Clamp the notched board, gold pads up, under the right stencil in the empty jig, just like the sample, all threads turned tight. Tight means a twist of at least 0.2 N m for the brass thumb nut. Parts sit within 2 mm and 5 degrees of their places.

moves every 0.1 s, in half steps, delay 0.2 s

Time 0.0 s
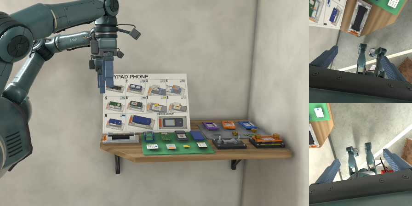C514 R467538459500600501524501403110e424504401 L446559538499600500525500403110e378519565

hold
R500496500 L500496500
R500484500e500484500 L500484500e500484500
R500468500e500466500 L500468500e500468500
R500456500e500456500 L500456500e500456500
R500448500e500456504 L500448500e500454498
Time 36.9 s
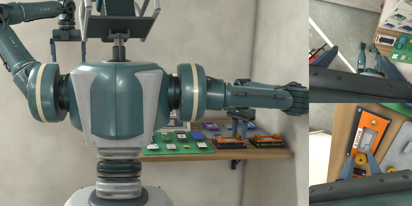C514 R591608536500600500433500574034e610550464 L411532550500600499600500505110e370491489

R500500500500386500500
R500500500500386500500
R500500500500386500500e498504500
R500500500500386500500
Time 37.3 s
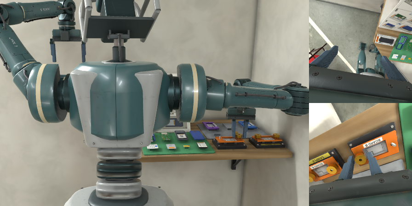C514 R591608536500600500401500511034e610550464 L411532550500600499600500505110e370491489

R500500500500386500500
R500500500500386500500
R500500502500386500500
R500500500500386498500e498504502
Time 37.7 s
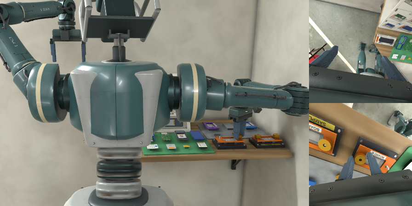C514 R591608536500600500433500426034e610550464 L411532550500600499600500505110e370491489

R500500500500388498500
R500500500500388500500
R500500500498386500500
R500500500500386500500
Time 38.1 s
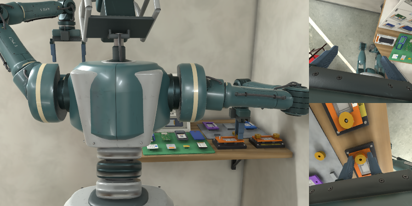C514 R591608536500600500500500400034e610550464 L411532550500600499600500505110e370491489

R500500500500386500500e498506500
R500500500500386500500
R500500502500394498500
R500500500500434498500
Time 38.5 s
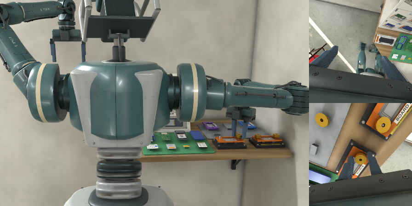C514 R591608536500600500574500433034e610550464 L411532550500600499600500505110e370491489

R500500500500476500500
hold
R500500500500500500485
hold
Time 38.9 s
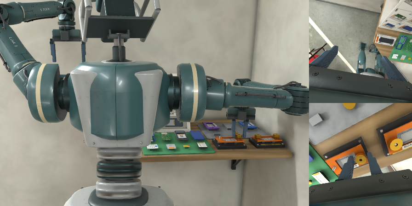C514 R591608537500600500599500488034e610550464 L411532550500600499600500505110e370491489

hold
hold
hold
hold
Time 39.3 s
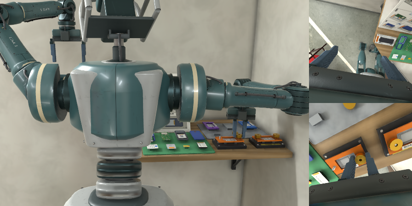C514 R591608537500600500599500488025e610550464 L411532550500600499600500505110e370491489

R500500500500546500490
R500500500500594500500
R500500500500612500500
R500500500500612502500e498506500
R500500500500614502500
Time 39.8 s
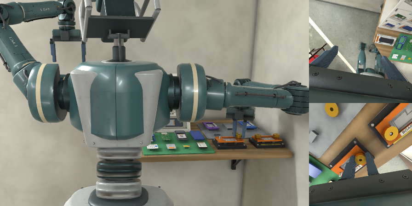C514 R591608537500600500585500447025e610550464 L411532550500600499600500505110e370491489

R498500500500614500500
R498500500500614500500
R498500500502614500500
R498500500502612500500e498508498
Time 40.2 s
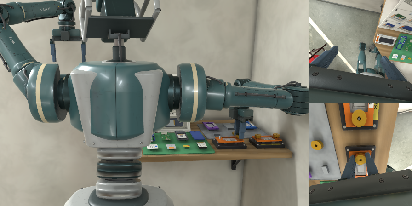C514 R592608536500600500518500402025e610550464 L411532550500600499600500505110e370491489

R498500502500612500500
R500500502500614502500
R500500500502614500500
R500500500502614500500
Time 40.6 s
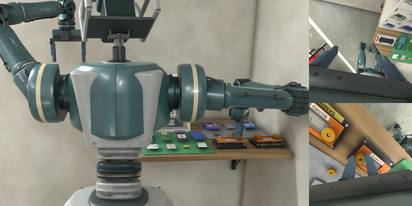C514 R591608536500600499439500421025e610551464 L411532550500600499600500505110e370492489

R500500500502614500500
R500500500500614500500e498506500
R500500500500614500500
R500500500502614500500
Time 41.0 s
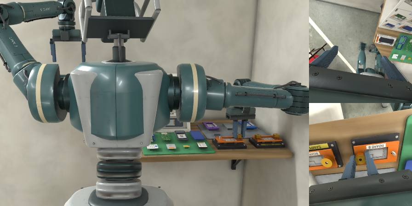C514 R591608536500600500400500493024e610550464 L411532550500600499600500505110e370491489

R500500500500614500500
R500500500500612500500
R500500500502612500500
R500500500502614500500e498506498
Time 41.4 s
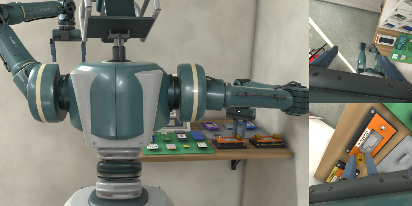C514 R591608536500600500428500569024e610550464 L411532550500600499600500505110e370491489

R500500500502614500500
R500500502502614502500
R500500502502614502500
R500500502502614500500
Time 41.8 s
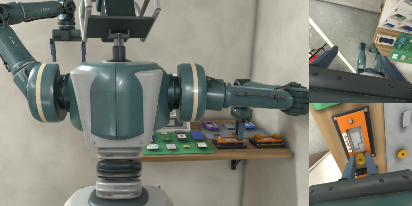C514 R591608536500600500503500600024e610551464 L411532550500600499600500505110e370491489

R500500502500606500510e498506502
R500500502500568500500
hold
hold
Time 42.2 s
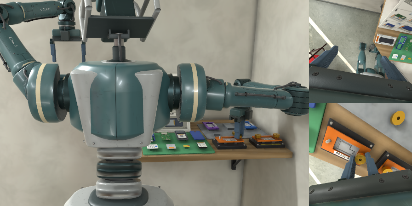C514 R591608537500600500572500569030e610551464 L411532550500600499600500505110e370491489

R500500498502492500500
R500500500500454500500
R500500500500412500500
R498500500500390500500
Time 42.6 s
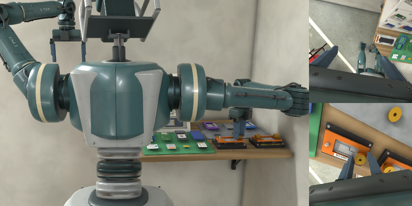C514 R591608537500600500574500567034e610551464 L411532550500600499600500505110e370491489

R500500500500386500500
R500500500500386500500
R500500500500386498500e498508500
R500500500500386498500
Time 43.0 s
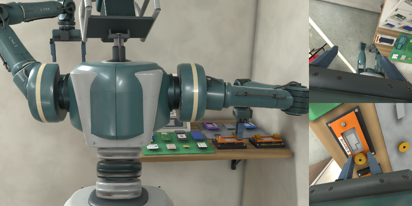C514 R591608537500600500500500600034e610550464 L411532550500600499600500505110e370491489

R500500500500386500500
R500500500498386500500
R500500500500388500500
R500500500500388500500
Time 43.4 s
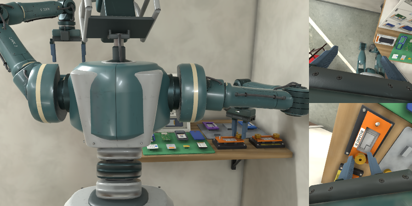C514 R591608536500600500426500567034e610551464 L411532550500600499600500505110e370491489

R500500500500386500500
R500500500500386500500e498506500
R500500500500386500500
R500500500500386500500
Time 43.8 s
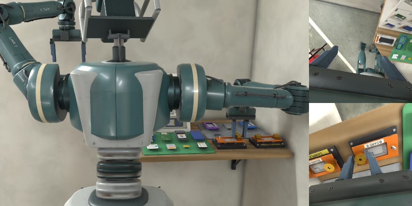C514 R591608537500600500401500490034e610550464 L411532550500600499600500505110e370491489

R500500500500386500500
R500500500500388500500
R500500500500388500500
R500500500500386500500e498504500
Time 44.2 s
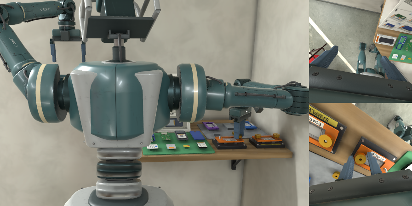C514 R591608537500600500433500426034e610550464 L411532550500600499600500505110e370491489

R500500500500386500500
R500500500500386500500
R500502500500386498500
R500500500500386498500
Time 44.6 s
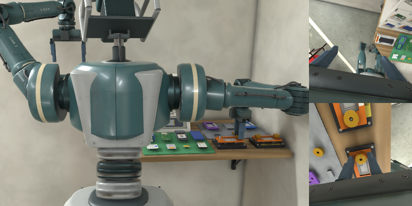C514 R591608537500600500520500402034e610550464 L411532550500600499600500505110e370491489

R500500500500388500500e498506500
R500500500500388500500
R500500500500394500500
R500500498500432500500
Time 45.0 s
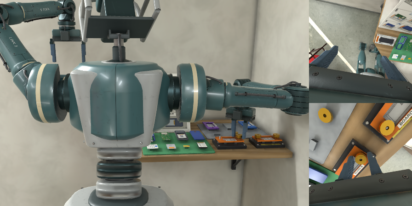C514 R591608537500600500586500449034e610550464 L411532550500600499600500505110e370491489

R500500500500474500500
R500500500
R500500500500502500485
R500500500500502500500
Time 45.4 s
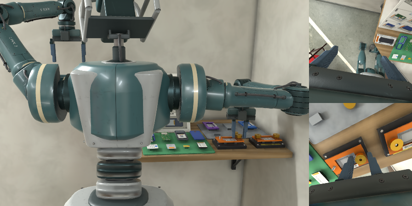C514 R591608536500600500599500488034e610550464 L411532550500600499600500505110e370491489

hold
hold
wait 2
R500500500500546500490
R500500500500592500500
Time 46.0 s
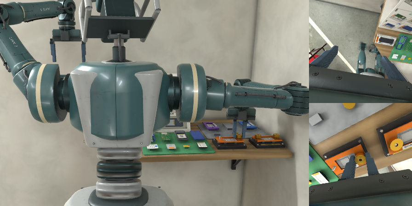C514 R591608536500600500599500488026e610550464 L411532550500600499600500505110e370491489

R500500500500612500500
R500500500500614500500e498506500
R500500500500614500500
R500500500500614502500
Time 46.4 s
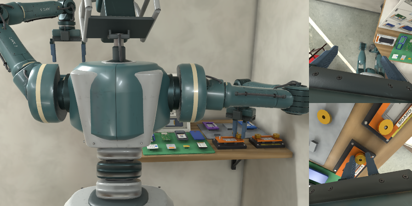C514 R591608536500600500572500431026e610550464 L411532550500600499600500505110e370491489

R500500500500614502500
R500500500500614500500
R500500502500614500500
R500500502500614500500e498506500
